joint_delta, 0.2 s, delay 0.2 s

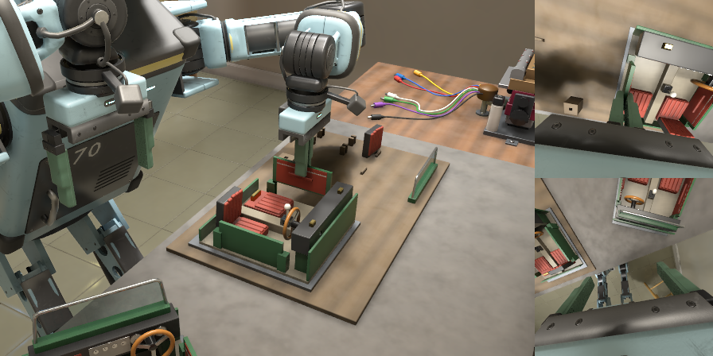R joints 154 45 -90 115 123 -101 73, 389 -188 237, 0 0 -100, 0 -100 0, 110. L joints 129 47 -87 120 -79 96 -97, 429 191 100, 1 0 -100, 16 -99 0, 4. Torso joints 378. Base. Camera 925 -559 609, -52 68 -51, 78 62 2

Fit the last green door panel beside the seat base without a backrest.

R500500500499500500500500 L491501495503489493500496
